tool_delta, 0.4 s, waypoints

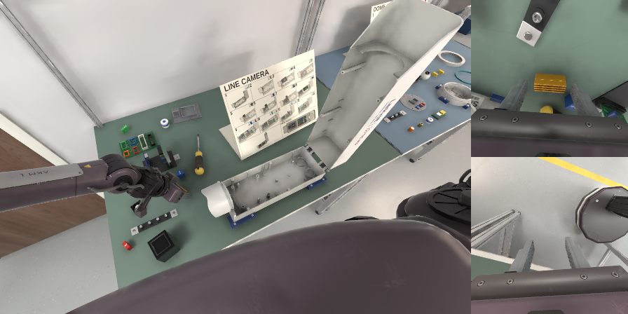R 492 557 157, 0 100 0, -65 0 -76, 50. L -199 675 295, 22 93 30, -81 0 59, 70. Base. Head -19 57. Camera 1554, 0 84 54, 100 0 0

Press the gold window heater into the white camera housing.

R500500500 L502501505500500500470
